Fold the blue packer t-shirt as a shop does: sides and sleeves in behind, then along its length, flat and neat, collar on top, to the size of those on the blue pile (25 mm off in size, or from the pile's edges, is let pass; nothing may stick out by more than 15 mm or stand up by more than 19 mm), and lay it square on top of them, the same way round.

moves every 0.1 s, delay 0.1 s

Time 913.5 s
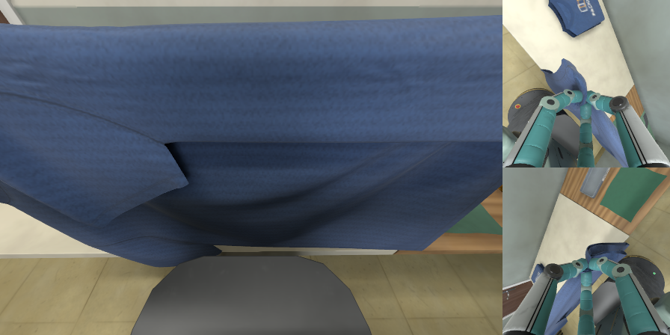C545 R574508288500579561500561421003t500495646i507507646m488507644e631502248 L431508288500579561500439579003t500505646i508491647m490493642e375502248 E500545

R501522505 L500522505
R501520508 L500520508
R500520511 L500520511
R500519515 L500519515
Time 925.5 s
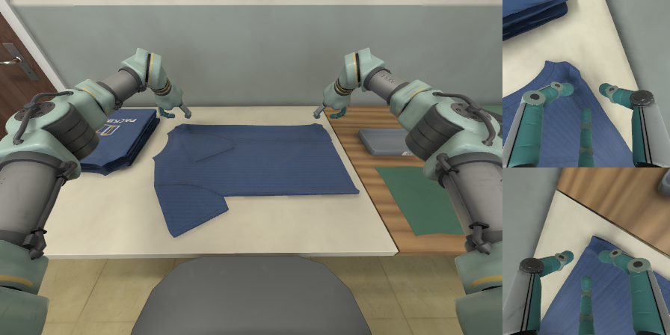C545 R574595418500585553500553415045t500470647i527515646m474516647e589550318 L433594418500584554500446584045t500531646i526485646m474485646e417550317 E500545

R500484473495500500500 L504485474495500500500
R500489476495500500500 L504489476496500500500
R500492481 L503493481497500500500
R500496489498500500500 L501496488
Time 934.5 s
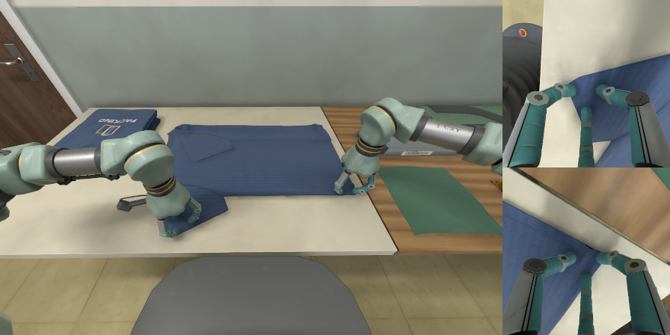C545 R577618345500600500500500400035t500475647i522513646m478513646e625552294 L455618314500600500427500568034t500525647i522488646m478488646e386561299 E500545

Rt500505500m503498500 Lt500495500i496502500m504502500
Rt500505500i497498500m503498500 Lt500495500m504502500
Rt500505500i497498500m503498500 L500501498499500500500t500495500i497502500m504502500
Rt500505500m503498500 Lt500495500i497502500m504502500
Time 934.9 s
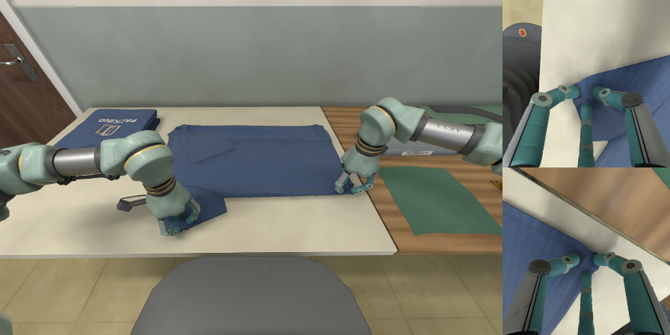C545 R577618345500600500500500400026t500480647i518511646m481511646e625552294 L455618314500600501427500568024t500519647i517490646m482490646e386561299 E500545

Rt500505500i497498501m503498501 L500502498t500495500m504502500
Rt500505500i497498501m503498501 Lt500495500i497502500m504502500
Rt500505500i497498500m504498500 L500501499t500495500i497502500m504502500
Rt500505500i496498500m505498500 Lt500496500m504502500
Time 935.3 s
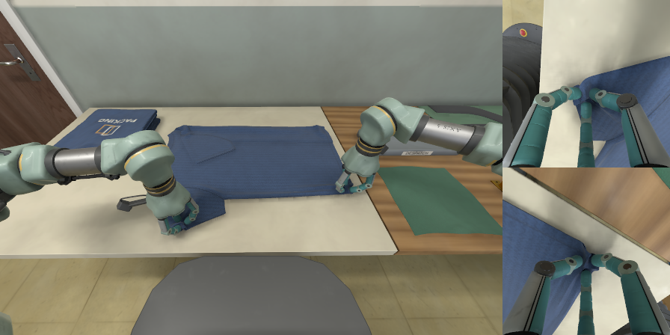C545 R577618345500600500500500400017t500486647i515508646m484509647e625552294 L455618314500600500427500568014t500513646i514492646m486492646e386561299 E500545

Rt500505500i496498500m505498500 L500502499t500496500i497502500m504502500
Rt500505500i496498500m504498500 Lt500495500i497502501m504502500
Rt500505500i496498500m505497500 Lm504503500
Rt500506500i496497500m505497500 L500502498t500495500i496502500m504503500
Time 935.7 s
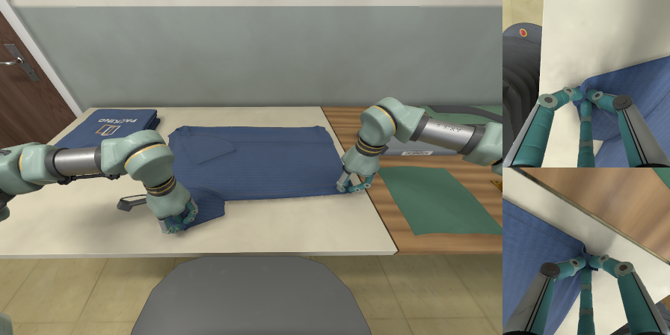C545 R577618345500600500500500400008t500491647i511507647m487507647e625552294 L455618314500600500427500568007t500509647i512493646m489493647e387561299 E500545

R500502498t500501499i495497500m505497499 L500502498t500500499i495503500m505503500
Rm502499499 Li494503499m501501499
Ri494495499 L500502498t500497498i497502498m503502498
R501502499t500513494i488492492m514492492 L499502499t500486494i487507491m514508491
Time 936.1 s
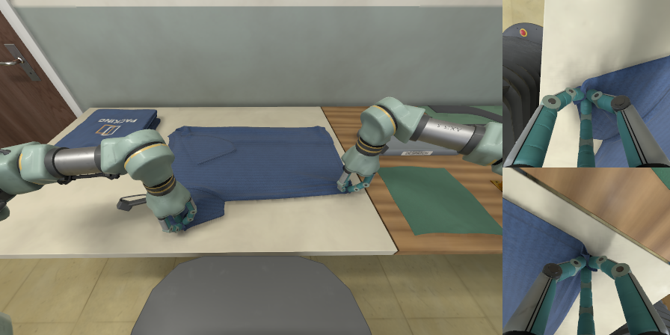C545 R577618345500600500500500400006t500490648i509506648m489506648e625552294 L455618314500600500427500568005t500510647i510495648m490495648e387561299 E500545

Rt500523488i477486482m525486483 Lt500477488i476513482m525514482
R500502499t500530481i469482472m533482473 Lt500472482i469518474m532518473
Ri470481472 Lt500474482
Li470519474
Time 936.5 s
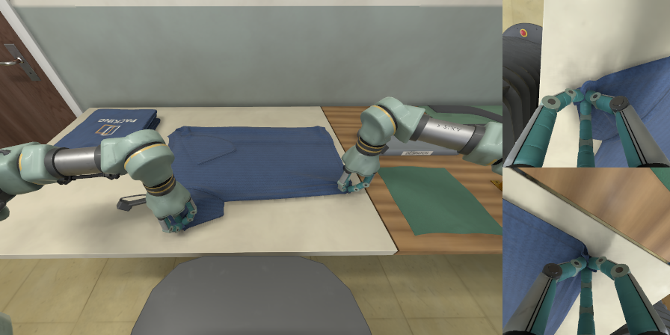C545 R577618345500600500500500400003t500493647i507507647m491506647e625552294 L455618314500600500427500568002t500506647i509493647m492494647e386561299 E500545

Rt500527482i470480473
R500502498 L500502498
hold
hold
hold
R500503498
hold
R500502498
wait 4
R500503498
hold
hold
R500501496 L500499497
R500500494 L500496495
R500498490 L500492492
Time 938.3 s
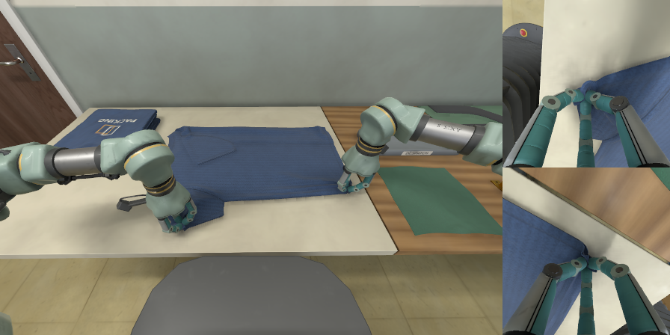C545 R577618345500600500500500400003t500493647i507507647m491506647e625552294 L455618314500600500427500568002t500506647i509493647m492494647e386561299 E500545

R499496488 L500488491
R499493486 L500484490
R499491486 L500483489
R499491487 L500483488
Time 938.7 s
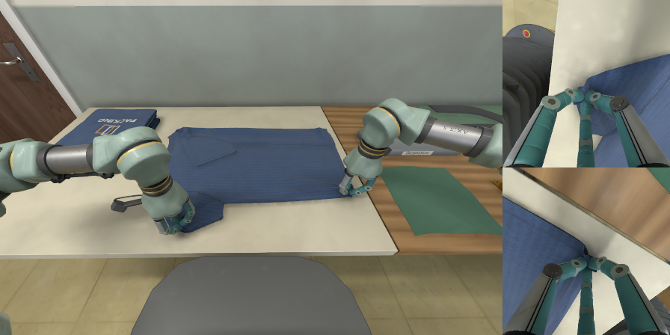C545 R577617341500600500500500400003t500493647i507507647m491506647e626552292 L455614311500600500427500568002t500506647i509493647m492494647e386559299 E500545

R499491487 L500484489
R499491487 L500484489
R499491486 L500484489
R499492486 L500484489
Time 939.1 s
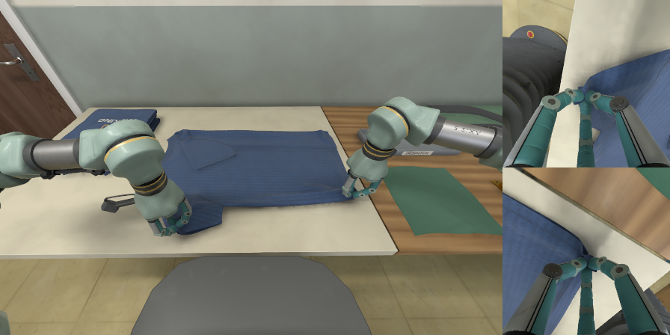C545 R577614337500600500500500400003t500493647i507507647m491506647e628551290 L455608307500600500427500568002t500506647i508493647m492494647e386556299 E500545

R499492487 L500485489
R499493490 L500487491
R499494492 L500490493
R499496495
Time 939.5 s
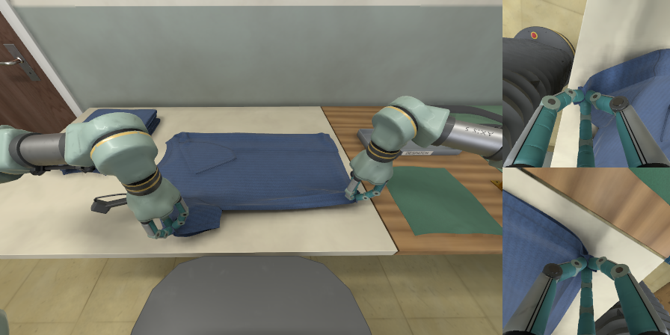C545 R576612333500600500500500400003t500493647i507507647m491506647e630550288 L455604304500600500427500568002t500506647i508493647m492494647e386553299 E500545

L500497498
hold
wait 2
R500498497 L500496497
R499496495 L500493496
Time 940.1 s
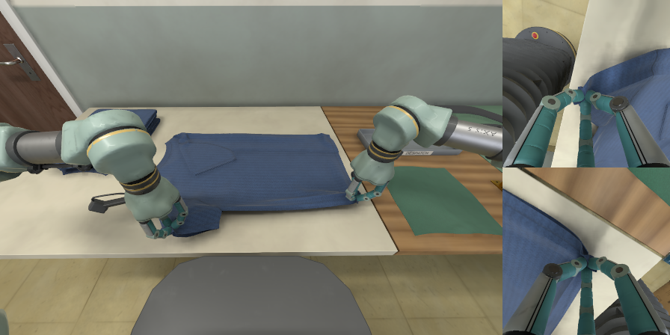C545 R576611332500600500500500400003t500493647i507507647m491506647e630549287 L455603303500600499427500568002t500506647i508493647m492494647e386552299 E500545

R499493492 L500489493
R499491489 L500486492
R500490486 L500482490
R500489484 L500479488
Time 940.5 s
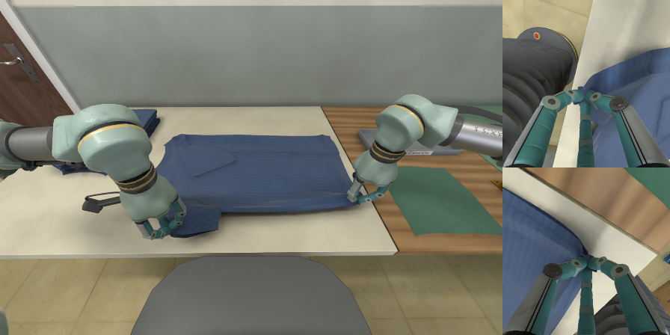C545 R576609329500600500500500400003t500493647i507507647m491506647e631549286 L455599302500600500427500568002t500506647i508493647m492494647e386551299 E500545

R500487483 L500477487
R499487482 L500477487
R499487482 L499477488500501500500
R499488483 L499478488
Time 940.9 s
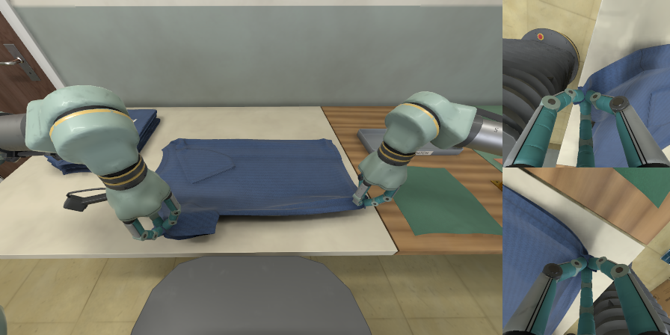C545 R576605324500600500500500400003t500493647i507507647m491506647e633547283 L455591298500600500427500568002t500506647i508493647m492494647e387546299 E500545

R500488483 L499478489
R500488483499500501500 L500479489
R500488483 L500479490
R499488484 L500480490
